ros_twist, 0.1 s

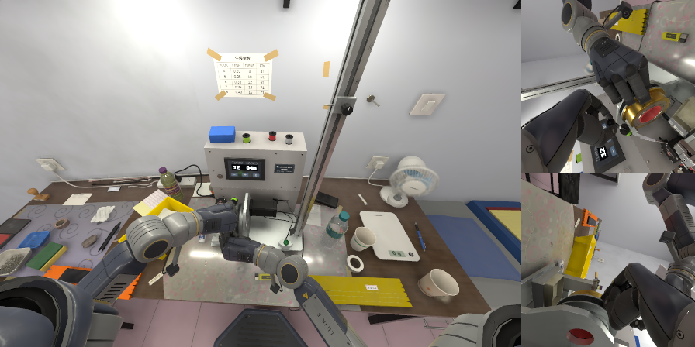R 360 120 952, 83 42 -37, -39 91 14, 0, tips 21 44 80, 18 42 122, 6 43 75, -10 40 66, -22 39 59. L 399 120 1028, 82 0 -58, 6 100 7, 4, tips 16 -34 124, 17 -60 125, 6 -45 63, -10 -42 56, -22 -42 51. Base. Head 3 46. Camera 105 6 1504, 70 3 -71, 5 -100 0

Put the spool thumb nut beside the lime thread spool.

right_twist: {linear: {x: 0.000, y: 0.000, z: 0.000}, angular: {x: 0.00, y: 0.00, z: 0.00}}
right_gripper: {position: 0.000}
right_thumb: {thumb_x: 0.000, thumb_y: 0.000, thumb_z: 0.000}
right_index: {index_x: 0.000, index_y: 0.000, index_z: 0.000}
right_middle: {middle_x: 0.000, middle_y: 0.000, middle_z: 0.000}
right_ring: {ring_x: 0.000, ring_y: 0.000, ring_z: 0.000}
right_little: {little_x: 0.000, little_y: 0.000, little_z: 0.000}
left_twist: {linear: {x: 0.000, y: 0.000, z: 0.000}, angular: {x: 0.00, y: 0.00, z: 0.00}}
left_gripper: {position: 0.000}
left_thumb: {thumb_x: 0.000, thumb_y: 0.000, thumb_z: 0.000}
left_index: {index_x: 0.000, index_y: 0.000, index_z: 0.000}
left_middle: {middle_x: 0.000, middle_y: 0.000, middle_z: 0.000}
left_ring: {ring_x: 0.000, ring_y: 0.000, ring_z: 0.000}
left_little: {little_x: 0.000, little_y: 0.000, little_z: 0.000}
cmd_vel: {linear: {x: 0.000, y: 0.000}, angular: {z: 0.00}}
head: {pan: 0.00, tilt: 0.00}
